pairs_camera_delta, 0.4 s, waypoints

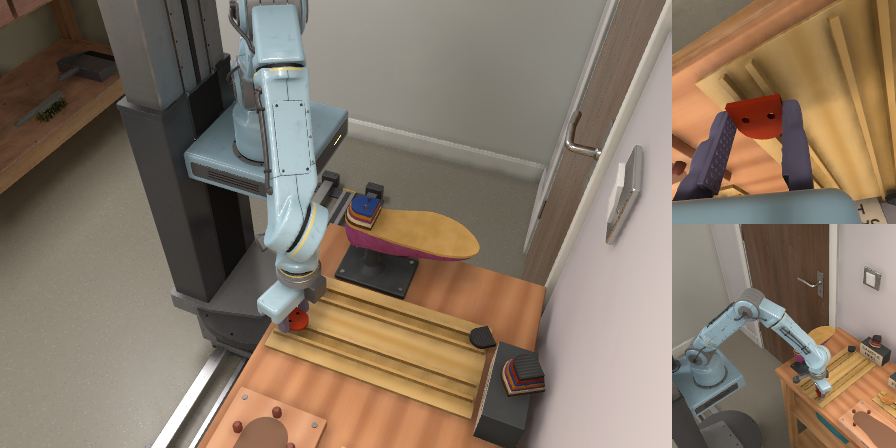R -58 138 942, -1 70 72, 60 -57 56, 39. Base. Camera 1635, 1 -70 -71

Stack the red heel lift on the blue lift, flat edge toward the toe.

position x=+24 y=-71 z=-52 rotation rx=-0.4 ry=+15.6 rz=+15.7 grip=-10 | base forward=+0 left=+0 turn_left=+0.0
